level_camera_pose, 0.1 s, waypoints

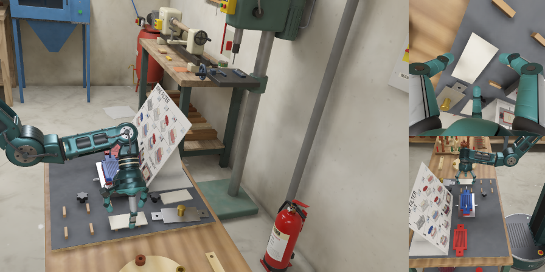R -137 705 836, 0 100 0, -39 0 92, 94, tips 0 -57 152, 48 28 153, -47 27 152. Base. Camera 757, 6 44 89, 99 -14 0
R466676459500600500461500592094t500500500i500500500m500500500 B500500500

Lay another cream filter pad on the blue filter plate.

R466679459500600500461500592089t500502500i497499500m502499500
